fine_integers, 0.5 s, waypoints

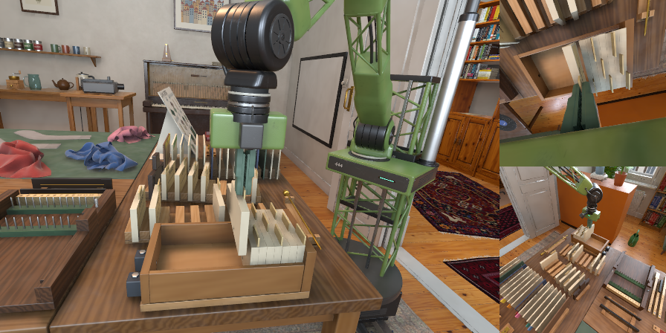R 960 184 156, 0 0 -100, -85 53 0, 2. Base. Camera 1241 492 346, -65 -69 -31, -74 67 7
96025,18384,15592,15197,-27462,-4,191,0,0,0

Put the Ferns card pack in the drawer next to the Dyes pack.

95516,18661,9858,15200,-27469,-2,0,-3,0,0
